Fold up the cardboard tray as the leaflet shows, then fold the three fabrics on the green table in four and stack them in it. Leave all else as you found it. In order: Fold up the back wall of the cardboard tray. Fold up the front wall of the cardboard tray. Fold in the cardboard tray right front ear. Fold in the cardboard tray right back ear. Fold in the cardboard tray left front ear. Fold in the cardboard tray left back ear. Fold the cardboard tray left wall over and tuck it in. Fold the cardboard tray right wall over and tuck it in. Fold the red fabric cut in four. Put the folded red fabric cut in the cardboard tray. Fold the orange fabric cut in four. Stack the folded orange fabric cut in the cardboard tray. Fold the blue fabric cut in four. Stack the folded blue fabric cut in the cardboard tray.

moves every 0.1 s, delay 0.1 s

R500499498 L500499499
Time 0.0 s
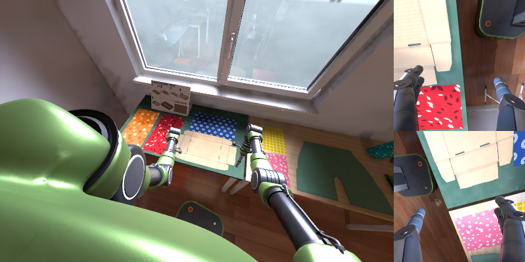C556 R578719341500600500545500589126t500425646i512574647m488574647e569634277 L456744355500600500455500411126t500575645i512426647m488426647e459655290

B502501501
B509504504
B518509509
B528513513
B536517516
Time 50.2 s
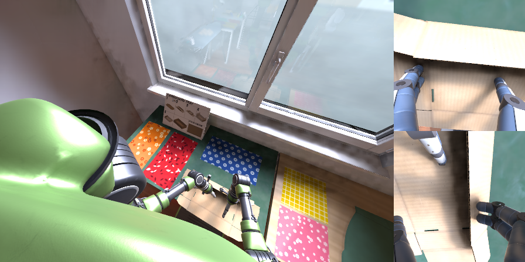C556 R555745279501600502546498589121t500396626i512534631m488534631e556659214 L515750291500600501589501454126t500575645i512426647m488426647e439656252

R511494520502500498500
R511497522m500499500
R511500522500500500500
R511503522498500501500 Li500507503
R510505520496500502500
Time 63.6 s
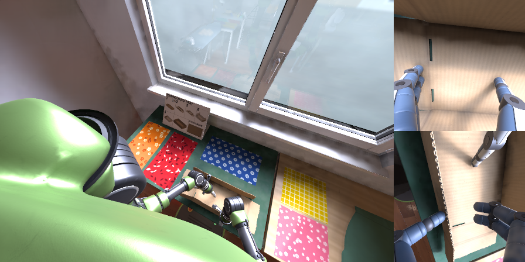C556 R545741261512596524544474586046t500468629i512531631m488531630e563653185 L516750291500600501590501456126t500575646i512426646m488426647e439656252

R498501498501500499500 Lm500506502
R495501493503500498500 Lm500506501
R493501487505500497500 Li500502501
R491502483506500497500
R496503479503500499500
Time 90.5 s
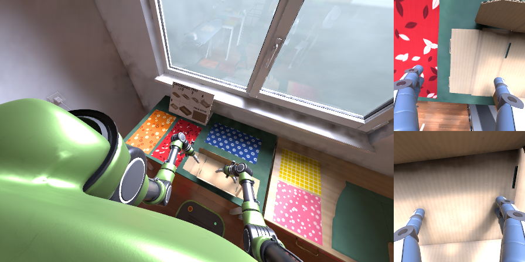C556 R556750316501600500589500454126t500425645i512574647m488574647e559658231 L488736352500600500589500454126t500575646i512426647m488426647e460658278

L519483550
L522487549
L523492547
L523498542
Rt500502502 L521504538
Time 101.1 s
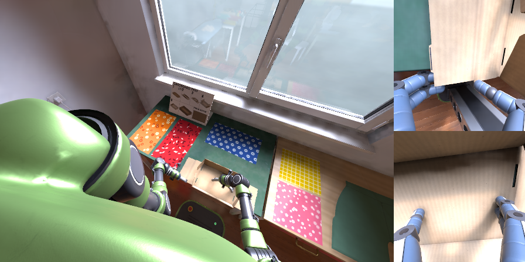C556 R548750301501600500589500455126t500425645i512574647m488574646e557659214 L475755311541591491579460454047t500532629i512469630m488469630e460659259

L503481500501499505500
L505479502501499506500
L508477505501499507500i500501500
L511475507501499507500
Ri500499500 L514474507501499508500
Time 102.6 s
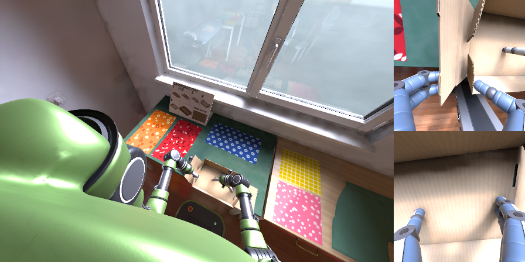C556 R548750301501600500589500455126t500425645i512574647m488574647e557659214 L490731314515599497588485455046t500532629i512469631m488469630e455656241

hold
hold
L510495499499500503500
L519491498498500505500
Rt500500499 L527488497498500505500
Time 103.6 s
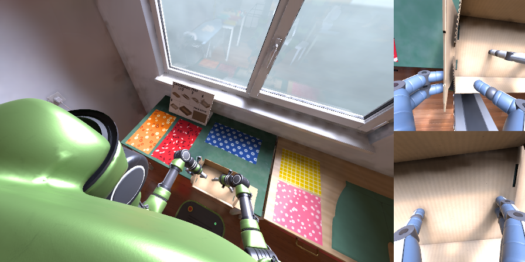C556 R548750301501600500589499455126t500425645i512574647m488574647e557659214 L504727312508600496589491455046t500532629i512469630m488469630e449656245

L522500492
L518501492
Rt500500501 L512501494i500501500
L506500497500500500500
hold
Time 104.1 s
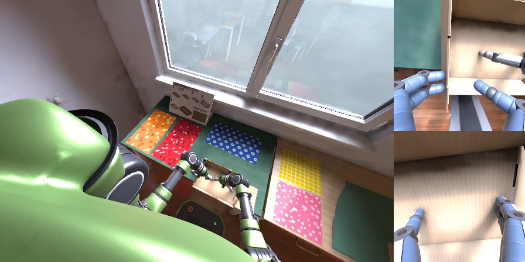C556 R548750301501600500589499455126t500425645i512574647m488574647e557659214 L511727309506600497589493455047t500532629i512469630m488469631e446656247

hold
hold
L495500508502500504500
L489500516503500507500
L487501522
L488502521502500504500
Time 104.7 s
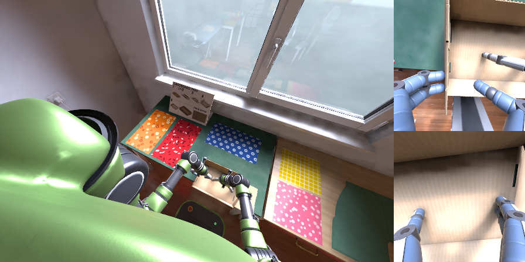C556 R548750301501600500589500455126t500425646i512574647m488574647e557659215 L507727314501600499589499455046t500532629i512469631m488469631e448657249

L489502520
L489503518
Rt500501500 L490503519
L491503518
L494502512
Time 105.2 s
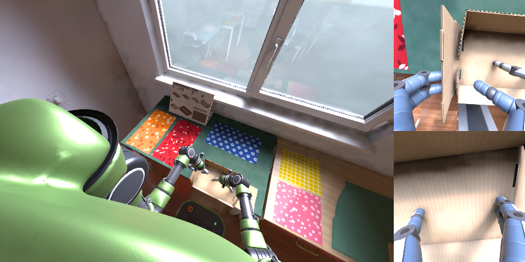C556 R548750301501600500589500455126t500425645i512574647m488574647e556659214 L503728321500600500589500455046t500532629i512469631m488469631e452658252

hold
Rm500498500 L499500502
hold
L500499500
Ri500498501 Li500500501
Lt500492507i500508504m500508504
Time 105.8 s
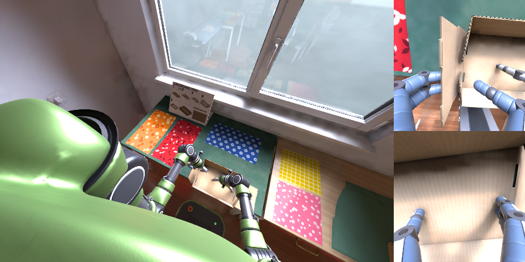C556 R548750301501600500589500455126t500425645i512574646m488574646e556659214 L502728323500600500589500455046t500532629i512469631m488469631e452658253

Rm500498501 Li500508504
Lt500492507i500508504m500508504
Rt500501501 Lt500491506i500508504m500508504
Lt500491505i500509503m500509503
Lt500491505i500509503m500509503
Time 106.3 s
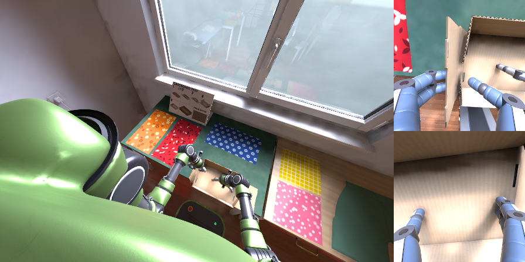C556 R548750301500600501589500455126t500425646i512574647m488574646e556659214 L502728323500600500589500455022t500519640i512480638m488480637e452658253

Rm500498502 Lt500491505i500509503m500509503
Lt500488502i500509502m500509502
Lt500485499i500509502m500509502
Li500509502m500509502
Li500509501m500509501
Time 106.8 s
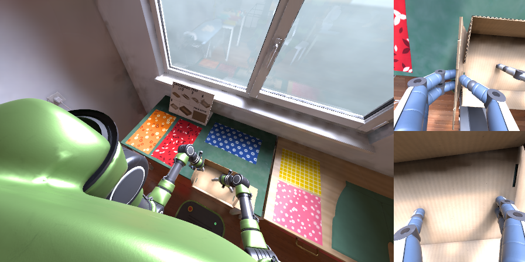C556 R548750301501600500589500455126t500425646i512574647m488574647e557659214 L502728323500600500589500455000t500506643i512489642m488489641e452658253

Lt500489496i500509501m500509501
Lt500484493i500511500m500510500
Rm500498500 Lt500479490i500511499m500511499
Lt500476486i500511497
Lt500475482m500512496
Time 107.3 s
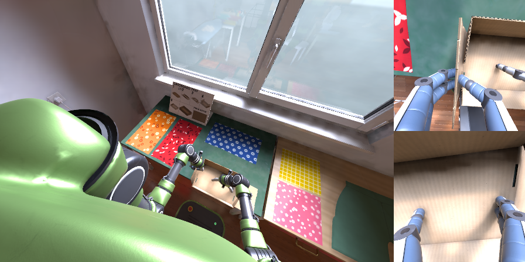C556 R548750301500600500589500455126t500425646i512574647m488574646e556659215 L502728323500600501589500455000t500503644i512489647m488489647e452658253

hold
hold
Rt500501500
hold
hold
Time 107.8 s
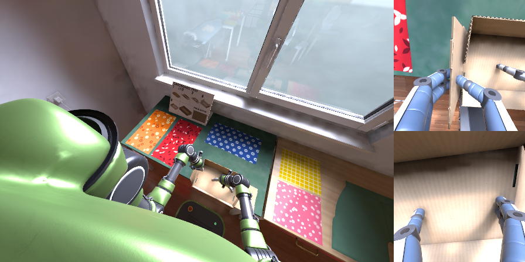C556 R548750301501600501589500455126t500425645i512574647m488574646e556659214 L502728323500600500589501455000t500501642i512487647m488487647e452658253

L501499499501500503500
L502497499504500508500
L502497499506500513500
L501498499508500516500
Rm500497502 L499499501509500517500
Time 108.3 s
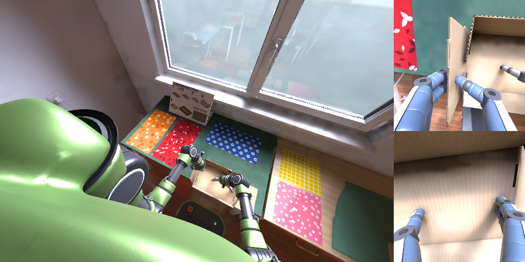C556 R548750301501600500589500455126t500425645i512574647m488574646e556659214 L502728323487599506588514455000t500499640i512486648m488487648e451658253

Rt500501501 L497500502509500516500
L495502503508500514500
L494503503506500512500
L492505504505500510500
Rm500498501 L491507505505500509500
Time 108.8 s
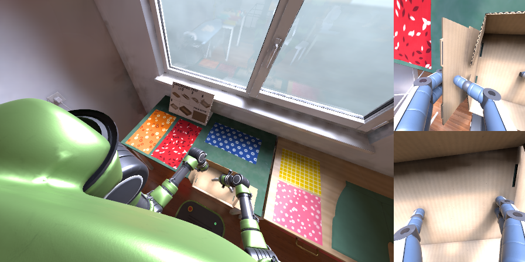C556 R548750301501600500589500454126t500425646i512574647m488574647e556659214 L499730324467593517583537458000t500498639i512486648m488486648e450658256

L489509505505500509500
L489512505505500509500
Rm500498500 L490514505504501508500
L490516505503501507500
L491518504503500506500
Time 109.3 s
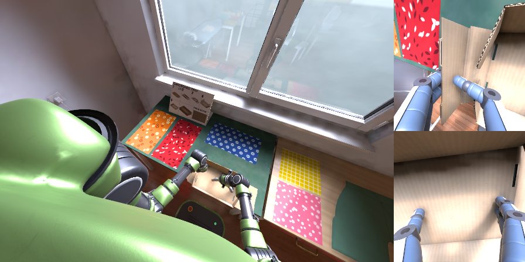C556 R548750301501600500589500454126t500425646i512574647m488574647e556659215 L495734327458588521579547460000t500497639i512485648m488485648e451658257

Rt500502500 L493519504502500505500
L495518503502500504500
Ri500498500 L496517502t500483488
L498513501501500502500
Rt500502501
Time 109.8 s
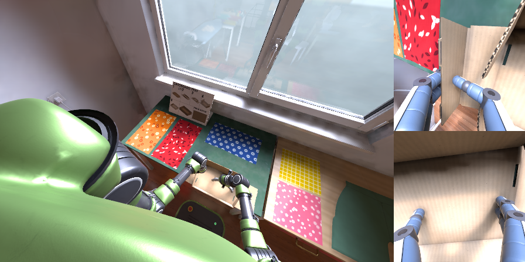C556 R548750301501600500589500454126t500425645i512574646m488574646e557659214 L492741328453585523576552462000t500496638i512485648m488485648e452658259

hold
Ri500498501
Rm500497502
hold
Rt500502502i500498502 L501502500
L502506499501501502500
L504509498502501504500
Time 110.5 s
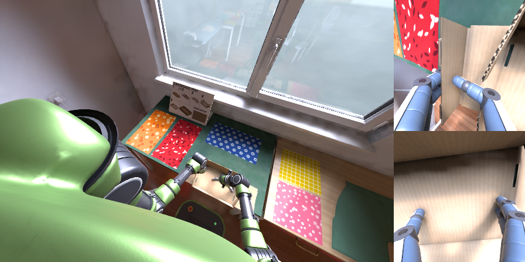C556 R548750301501600500589500454126t500425646i512574646m488574647e557659214 L492742328453585524576553462000t500496638i512485648m488485648e452658259

L506511497503501505500
L506511497503500505500
L505508498
Rt500501500 L503503499500500500500
L501494500497500494500
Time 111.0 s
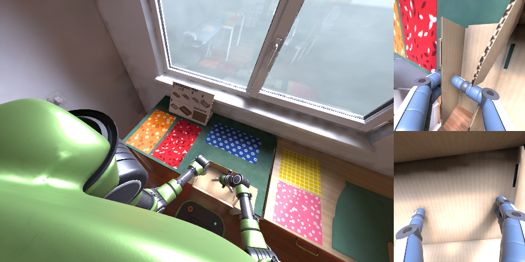C556 R548750301500600501589500454126t500425646i512574647m488574647e557659214 L493745327447581527572559464000t500494637i512483649m488484649e454659262

Ri500497500 L499486500494500489500
Rt500501500m500496501 L498480501492500484500
L498479501490500482500
L498480501490500480500
L498482501489500479500
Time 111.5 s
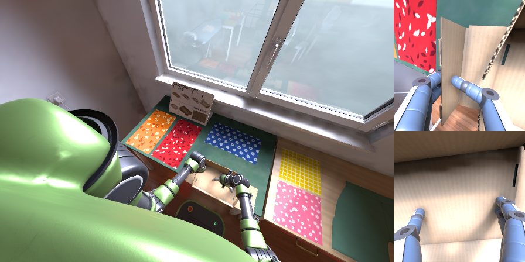C556 R548750301501600500589500454126t500425645i512574646m488574646e557659214 L493740328462591519581542459000t500494637i512483649m488484649e451658256

L498485501489500479500
L498488501489500479500
L498491501490500480500
Rt500503501i500498502 L497494502491500482500
L498496501494500488500
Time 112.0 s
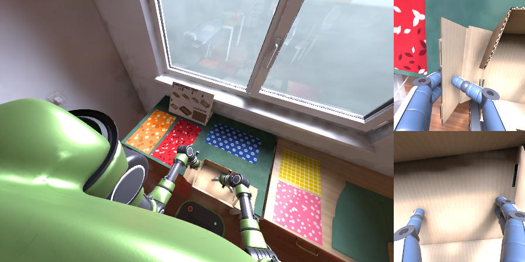C556 R548750301501600500589500454126t500424645i512574646m488574646e556659214 L492734328494600503589506455000t500494637i512483649m488484649e454658254

hold
hold
hold
Ri500497501m500497502 Lt500489492i500513495m500513495
Lt500520508i500486500m500486500
Lt500521507i500488500m500488500
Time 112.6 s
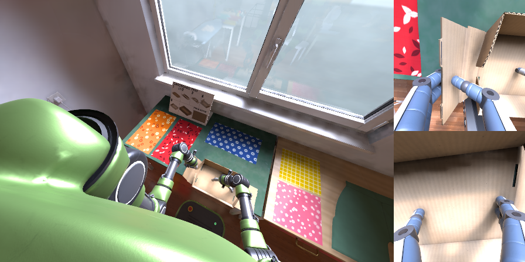C556 R548750301501600500589499454126t500425645i512574647m488574647e556659214 L492734328500600500589500455000t500496638i512483649m488483649e455658255

Lt500522507i500488499m500488499
Lt500521504i500487499m500487499
Rt500502502 Lt500520502i500491499
Lt500520501i500494499m500494499
Rm500496501 Lt500512500
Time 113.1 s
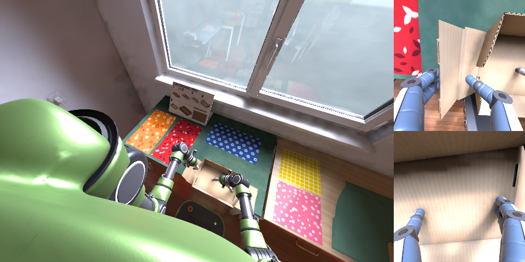C556 R548750301501600500589500454126t500425646i512574647m488574647e556659214 L492734328500600500589500455044t500527646i512466648m488466648e455658255

Li500500499m500500499
hold
Ri500497500
Rt500503500
hold
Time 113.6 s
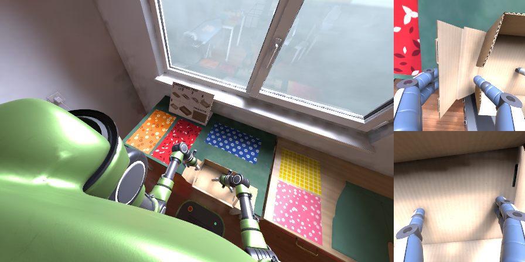C556 R548750301500600501589500454126t500425646i512574646m488574646e556659214 L492734328500600500589500455053t500535646i512465647m488466647e455658255

hold
L494496503500500498500
Ri500497502 L487492507499500497500
L481489509498500496500
Rm500496502 L480488510498500496500
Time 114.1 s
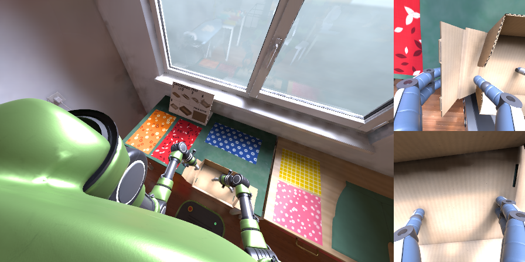C556 R548750301501600500589500454126t500425645i512574646m488574646e556659214 L490732329502600500589498455053t500535646i512466647m488466647e456658255

L479488510498500496500
Rt500503502 L478487511498500496500
L477488512498500497500
L476490513498501497500
L474495513497500496500
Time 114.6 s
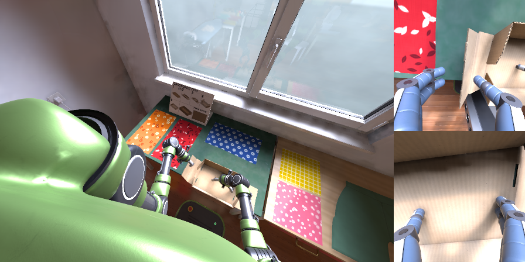C556 R548750301501600500589500454126t500425645i512574646m488574647e556659214 L481727334508600497589491455053t500535646i512466647m488466647e458659259

L473500514497500495500
L474506513497500495500
L476511512497500496500
L481516509497500496500
L486519507498500496500
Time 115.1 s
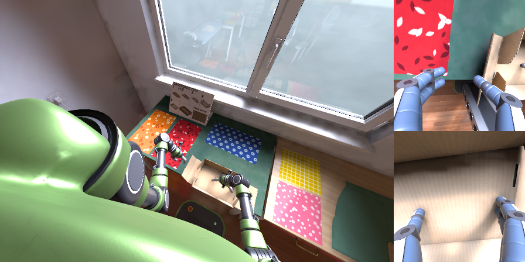C556 R548750301500600500589500454126t500425646i512574646m488574647e557659214 L470729339515599492588483456053t500535646i512466647m488466647e458659269

L492522504498500495500
Rm500495502 L496522501498500495500
Ri500496502 L499516501
L500509500
hold
